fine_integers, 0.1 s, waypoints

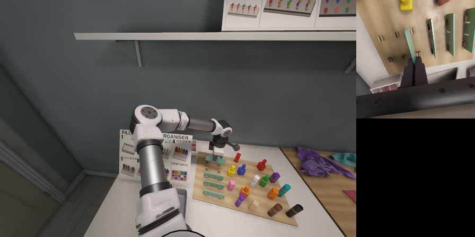R 710 -158 130, 0 -1 -100, -99 14 -1, 2. Base. Camera 258 9 711, 82 8 -57, 10 -99 0
71006,-15791,12979,20633,-23689,117,213,0,0,0

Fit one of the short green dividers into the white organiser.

72974,-14235,16803,22492,-21890,112,0,8,60,-1
